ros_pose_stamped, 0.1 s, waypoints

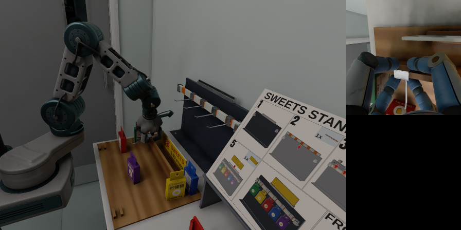R 509 120 901, 15 37 -92, -71 -60 -36, 25, tips 0 -23 156, 23 0 157, 0 21 156, -21 0 156. Base. Camera 223 -620 1400, 43 79 -43, 89 -45 7
pose: {position: {x: 0.5087, y: 0.1197, z: 0.9008}, orientation: {x: -0.895, y: 0.398, z: 0.006, w: 0.203}}
gripper: {position: 0.0248}
thumb: {thumb_x: 0.0000, thumb_y: -0.0226, thumb_z: 0.1563}
index: {index_x: 0.0225, index_y: 0.0000, index_z: 0.1570}
middle: {middle_x: 0.0000, middle_y: 0.0211, middle_z: 0.1555}
ring: {ring_x: -0.0210, ring_y: 0.0000, ring_z: 0.1563}
base: {forward: 0.0000, left: 0.0000, turn_left: 0.000}

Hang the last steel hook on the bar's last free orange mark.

pose: {position: {x: 0.5087, y: 0.1137, z: 0.9013}, orientation: {x: -0.895, y: 0.398, z: 0.002, w: 0.202}}
gripper: {position: 0.0107}
thumb: {thumb_x: 0.0000, thumb_y: -0.0159, thumb_z: 0.1534}
index: {index_x: 0.0090, index_y: 0.0000, index_z: 0.1507}
middle: {middle_x: 0.0000, middle_y: 0.0124, middle_z: 0.1509}
ring: {ring_x: -0.0093, ring_y: 0.0000, ring_z: 0.1506}
base: {forward: 0.0004, left: 0.0000, turn_left: -0.001}
